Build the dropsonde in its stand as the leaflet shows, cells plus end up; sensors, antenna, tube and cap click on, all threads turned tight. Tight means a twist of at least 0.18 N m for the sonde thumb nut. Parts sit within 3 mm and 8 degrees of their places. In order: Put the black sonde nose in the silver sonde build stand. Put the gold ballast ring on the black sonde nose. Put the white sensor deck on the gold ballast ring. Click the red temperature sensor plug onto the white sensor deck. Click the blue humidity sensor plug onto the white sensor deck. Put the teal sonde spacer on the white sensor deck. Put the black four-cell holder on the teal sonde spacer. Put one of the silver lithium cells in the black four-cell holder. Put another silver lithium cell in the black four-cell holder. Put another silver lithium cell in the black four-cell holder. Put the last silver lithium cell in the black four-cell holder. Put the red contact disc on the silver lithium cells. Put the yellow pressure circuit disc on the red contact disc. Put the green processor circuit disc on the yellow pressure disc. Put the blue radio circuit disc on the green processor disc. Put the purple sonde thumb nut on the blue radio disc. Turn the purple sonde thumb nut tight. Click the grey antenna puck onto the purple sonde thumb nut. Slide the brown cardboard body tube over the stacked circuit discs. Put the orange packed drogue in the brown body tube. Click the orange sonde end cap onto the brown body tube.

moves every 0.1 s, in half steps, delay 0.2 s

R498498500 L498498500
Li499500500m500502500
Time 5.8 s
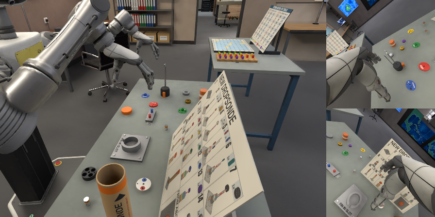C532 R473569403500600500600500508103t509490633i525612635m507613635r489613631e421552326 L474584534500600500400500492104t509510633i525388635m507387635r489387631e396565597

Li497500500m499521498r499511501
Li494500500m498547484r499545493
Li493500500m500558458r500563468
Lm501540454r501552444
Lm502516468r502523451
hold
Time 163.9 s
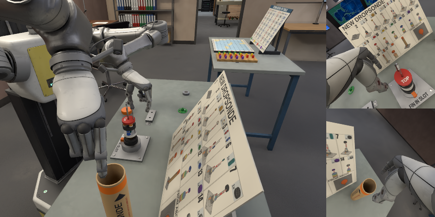C532 R472564316500600500533500406048t511507634i516595635m507547580r489543571e376499343 L479599416498599487406503533030t513484634i516421636m507453580r489457571e493545513

L599518552498528498500t499500500i500506499
R498496502 L599518552498528498500t500501500i500500501
L599520552500528500500t500499500
L599518552500528500500i499500500e488494550
L601518550498528498500t500493499i500506498m500500498r500499498
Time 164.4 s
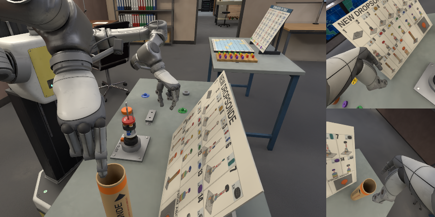C532 R472564316501600500533500406048t511507634i516595635m507547580r489543571e376499343 L506605429495599488418503557020t514477634i517427635m507453580r489457571e491549540

L599518550498528498500t501498500i500500499m499500500r500500501
L599520552498528500500i500498500m500500501r500500501
L599518550498528500500
L601518552500528498500
L599518550502528498500
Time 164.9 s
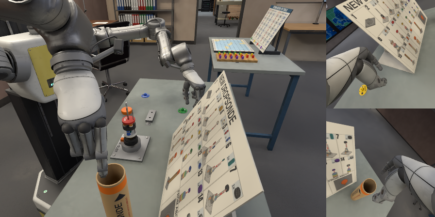C532 R472564316500600500533500406048t511507634i516595635m507547580r489543571e376499343 L534610443491599489437503577016t515472634i517427635m507453580r489457571e489547550

L596518549502528498500
L592518548500528498500
L585516545500526498500
L572514538502522498500
L555508529502516498500
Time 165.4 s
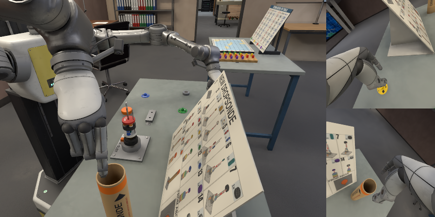C532 R472564316500600500533500406048t511507634i516595635m507547580r489543571e376499343 L561616456489599491459503591017t515473634i516426635m507453580r489457571e492555541

L530506518502510498500
hold
hold
L495496505
hold
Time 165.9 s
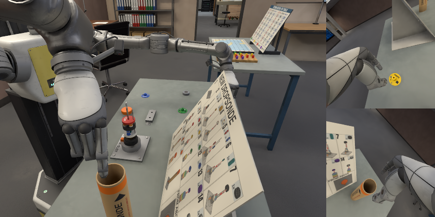C532 R472564316500600500533500406048t511507634i516595635m507547580r489543571e376499343 L574619462488599492471504596017t515473634i516426635m507453580r489457571e493561519

L494498501500500500500
L494500499
L489512498
L481526496
L476542495
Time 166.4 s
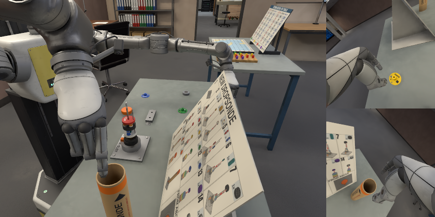C532 R472564316500600500533500406048t511507634i516595635m507547580r489543571e376499343 L574619463488599492471504596017t515473634i516426635m507453580r489457571e493561519

L476548493500498500500t500499500e500524510
L480546492t500501500
L484540493500500500500t500496500i500503500m500500499r500500499
L489534496t500500501i500499500m499500500r500501500
L492528500t501497500i500502500r500500501
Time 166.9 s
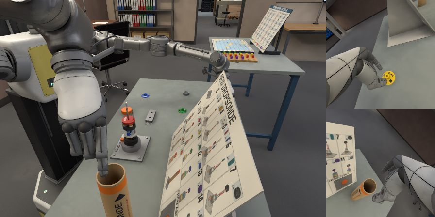C532 R472564316500600500533500406048t511507634i516595635m507547580r489543571e376498343 L570630461488599493471503596017t515472634i516426635m507453580r489457571e493566525

L492518502t501495500i500503500r500500501
L494504501
Lt501496500i500504500
Lt501496500i500504500
Li500504500
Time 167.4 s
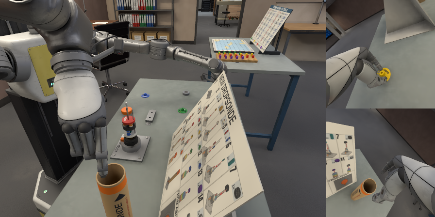C532 R472564316500600500533500406048t511507634i516595635m507547580r489543571e376498343 L569637460488599493471503596010t516467634i517429635m506453580r489457572e492570524

Lt500496500i499499500
Lt500498499i500502499r500500499
Lt501494498i501508498m500500498r500500498
Lt501490496i502513496m501500496r500500497
Lt501488496i502513496r500500497
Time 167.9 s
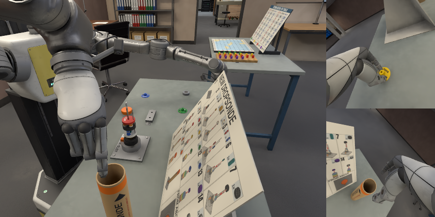C532 R472564316500600500533500406048t511507634i516595635m507547580r489543571e376498343 L569637460488599493471503596006t516464634i516430635m506453580r489457572e492570524

L496496501t501487496i501511497m500500497r500500497
L496480501t501487496m500500497r500500497
L494458499t501486496m500500497r500500497
L483442496t500489497m500500497r500500497
L468436486t500490497m500500497r500499497e503462532
